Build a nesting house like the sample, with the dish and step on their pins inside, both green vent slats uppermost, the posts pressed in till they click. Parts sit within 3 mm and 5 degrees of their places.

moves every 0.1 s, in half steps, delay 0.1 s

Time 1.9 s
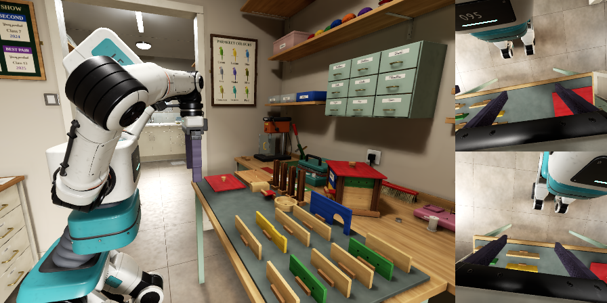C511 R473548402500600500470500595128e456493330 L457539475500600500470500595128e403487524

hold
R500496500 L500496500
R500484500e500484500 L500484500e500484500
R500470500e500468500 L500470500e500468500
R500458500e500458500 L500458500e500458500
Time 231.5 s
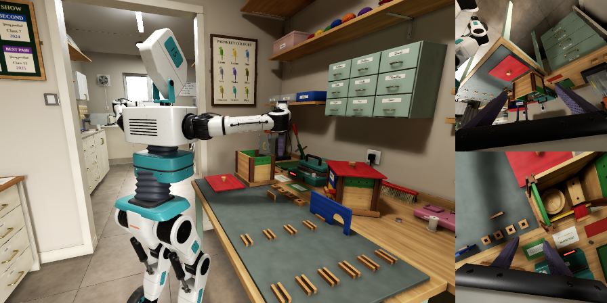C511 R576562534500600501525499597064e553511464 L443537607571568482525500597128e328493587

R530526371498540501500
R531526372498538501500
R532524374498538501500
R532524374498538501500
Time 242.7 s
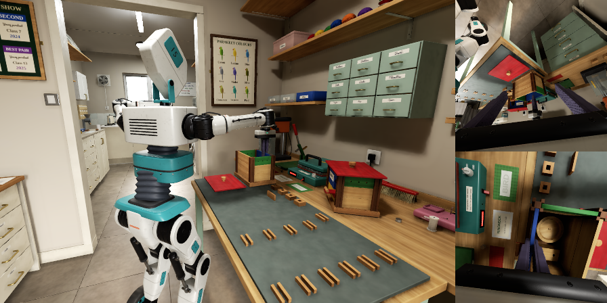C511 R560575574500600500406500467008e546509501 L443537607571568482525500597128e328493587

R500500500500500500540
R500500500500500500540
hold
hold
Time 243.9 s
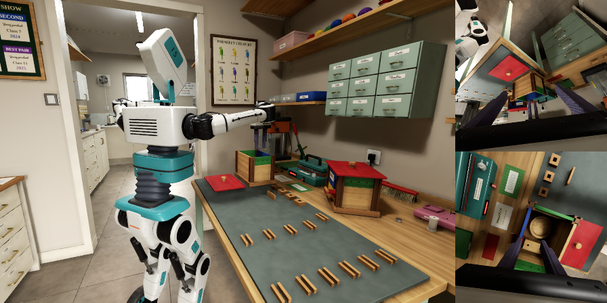C511 R549559571501600501417501444050e546503497 L443537607571568482525500597128e328493587

R374500456498414501500
R374516456498416501500
R380544457497420502500
R387570462498424504500e501520506
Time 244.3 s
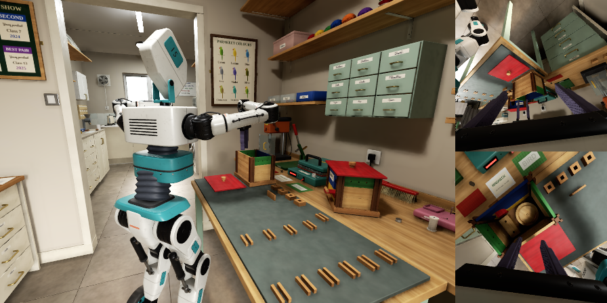C511 R523560562502600501465501406050e548503492 L443537607571568482525500597128e328493587

R395588464498430504500
R404598466499436503500
R413606470499442503500
R430602476499454503500
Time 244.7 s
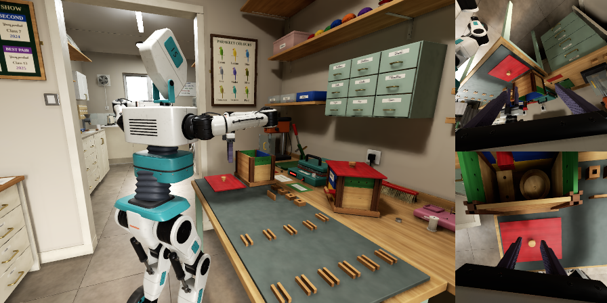C511 R501579554501600500516500401050e548509495 L443537607571568482525500597128e328493587

R460580487499474503500
R484552496501490502500
R496524498
R499506498500500500500
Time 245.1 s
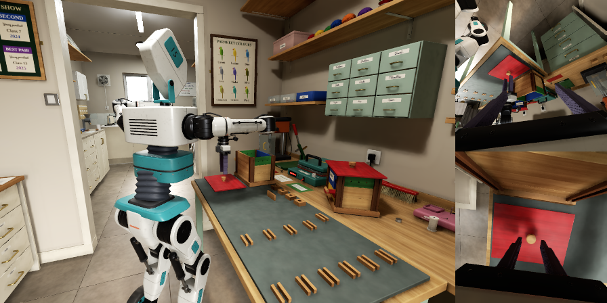C511 R493594551500600500533500406050e547517499 L443537607571568482525500597128e328493587

hold
hold
hold
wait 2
R501536502
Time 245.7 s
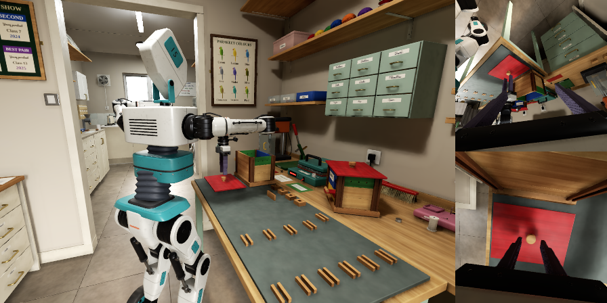C511 R493595551500600500533500406050e547517499 L443537607571568482525500597128e328493587

R501568502
R500558500e495522508
R500526500
R500508500
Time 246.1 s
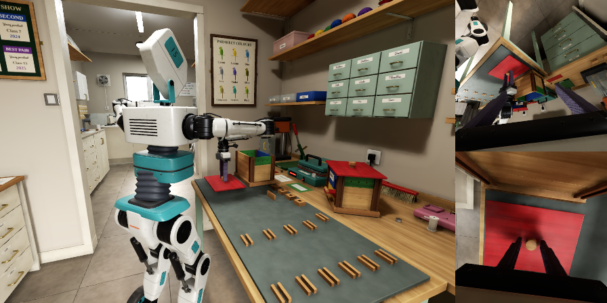C511 R493605552500600500533500406050e546522501 L443537607571568482525500597128e328493587

hold
R500500500
hold
R500500500500500500460
R500500500500500500460
R500500500500500500460
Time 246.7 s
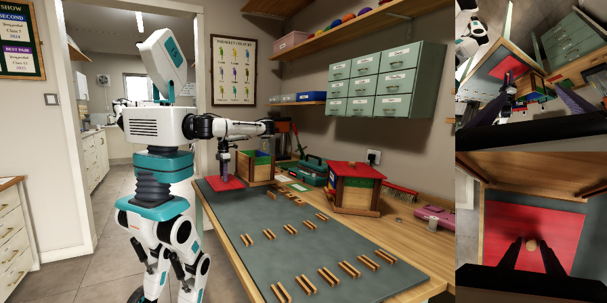C511 R493606551500600500533500406050e546522501 L443537607571568482525500597128e328493587

hold
R500500500500500500470
hold
R500496500
R500478500
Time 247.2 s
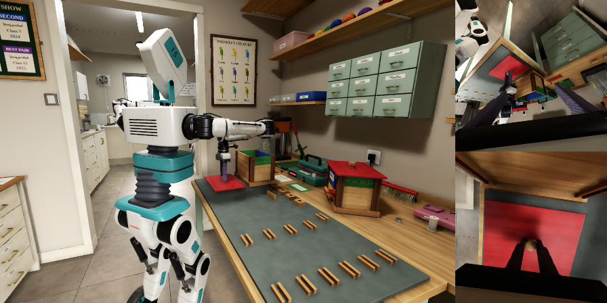C511 R493606551500600500533500405029e546522501 L443537607571568482525500597128e328493587

R500454500
R500418500
R498388501
R498374501e502438492
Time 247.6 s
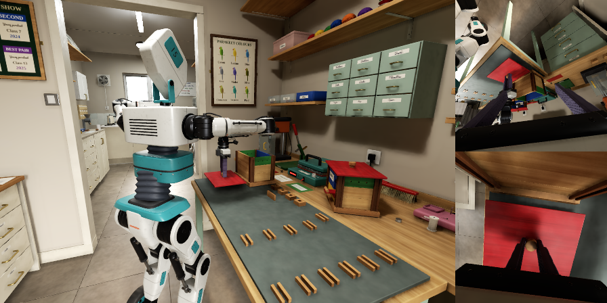C511 R493596551500600500533500405029e547518500 L443537607571568482525500597128e328493587

R503372501e499436491
R513372502
R530378503
R559396505
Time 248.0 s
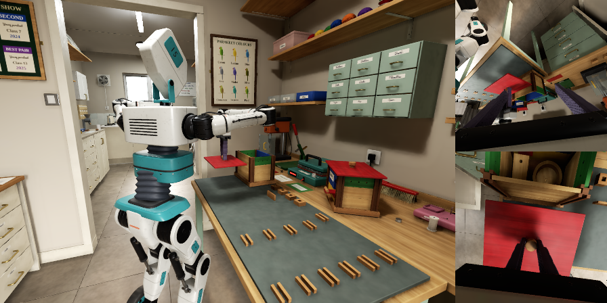C511 R495569552500600500533500406029e547505498 L443537607571568482525500597128e328493587

R587420506
R605454508
R608482510
R608496510
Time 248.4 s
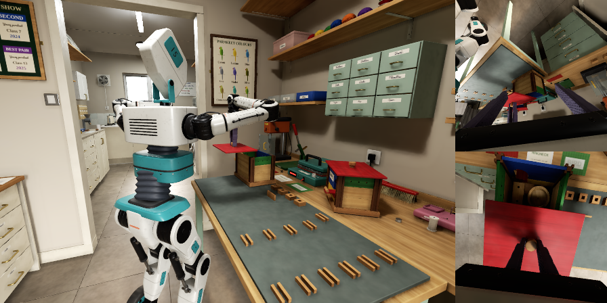C511 R512551553499600500533500406029e548501490 L443537607571568482525500597128e328493587

R610500509
R610508509
R605516508e504506486
R580522506e503506489
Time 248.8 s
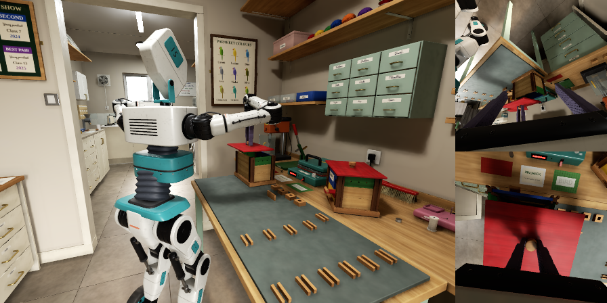C511 R535552555499600500533500406029e550503484 L443537607571568482525500597128e328493587

R554522505e502508496
R525514504e501502497
R508504502
hold
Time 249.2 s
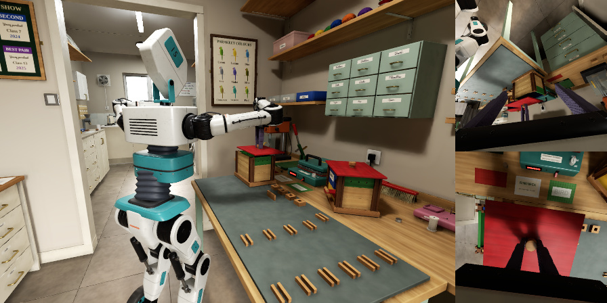C511 R548556556499600500533500406029e551505483 L443537607571568482525500597128e328493587

hold
hold
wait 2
R489504525
R481510551
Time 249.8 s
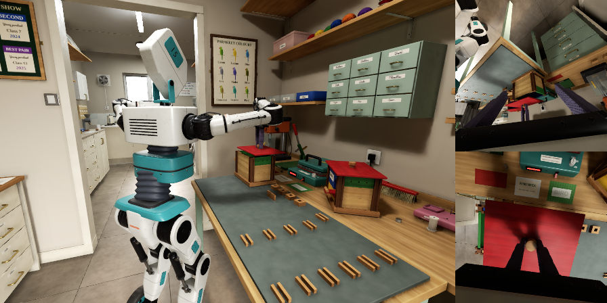C511 R548556556500600500533500406029e551504483 L443537607571568482525500597128e328493587

R477512563500498500500
R477510560
R484506540
R492502521
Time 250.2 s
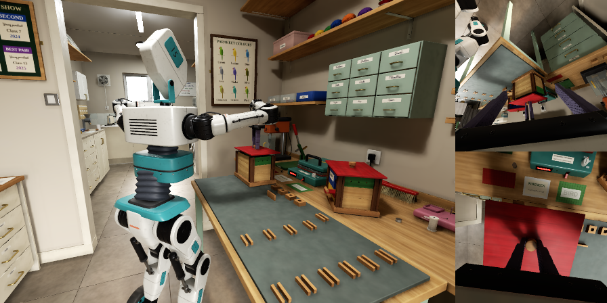C511 R544559568500600499533500406029e548504495 L443537607571568482525500597128e328493587

hold
hold
hold
hold
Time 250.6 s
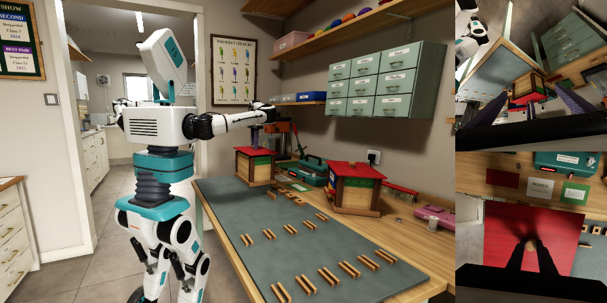C511 R543560571500600500533500406029e547504497 L443537607571568482525500597128e328493587

hold
R500502500
R500506500
R499510498
R499510498
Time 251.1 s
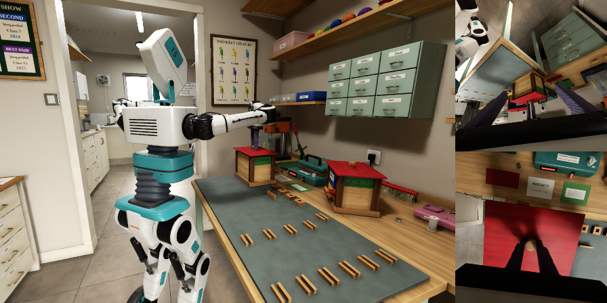C511 R543561571500600500533500406029e547505497 L443537607571568482525500597128e328493587

R500510500
R500508500
R500506500
hold
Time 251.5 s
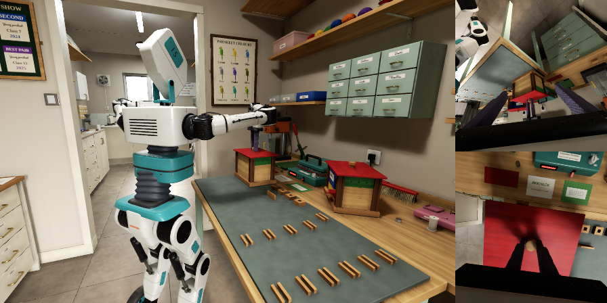C511 R543563571500600500533500406029e547506497 L443537607571568482525500597128e328493587

hold
hold
hold
R500498500
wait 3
R500500500500500500540
R500500500500500500540
R500500500500500500540
R500500500500500500540
R500500500500500500540
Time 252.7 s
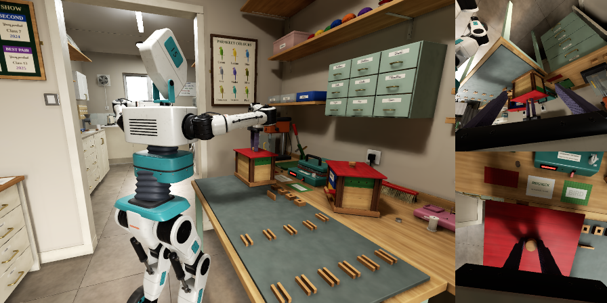C511 R543563571500600500533500406046e547506497 L443537607571568482525500597128e328493587

R500500500500500500533
hold
hold
hold
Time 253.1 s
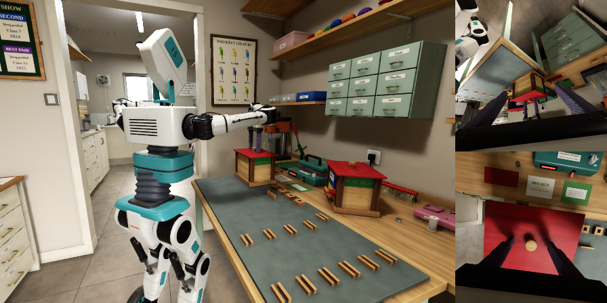C511 R543563571500600500533500406090e547506497 L443537607571568482525500597128e328493587

R500490500
R500478500
R498458501
R499442498
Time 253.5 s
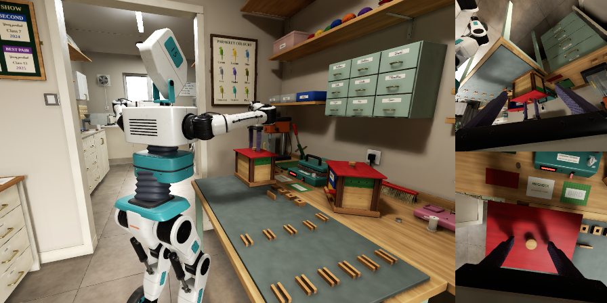C511 R543560571500600500533500406090e547505497 L443537607571568482525500597128e328493587

R499442482
R498452462
R499456431
R497454404e518484417
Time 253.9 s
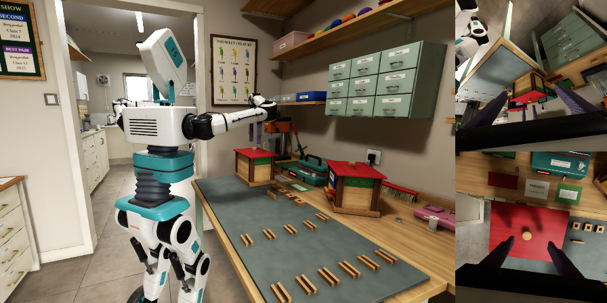C511 R542548565500600500533500406090e547501494 L443537607571568482525500597128e328493587

R496460386e517486399
R494468380e512496395
R495474378
R495478382
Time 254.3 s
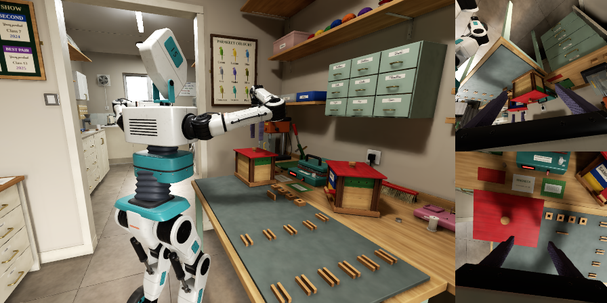C511 R542540541501600501533501406090e551499474 L443537607571568482525500597128e328493587

R495484401
R497488420e492506435
R497490432e487494438
R497494439e486498441
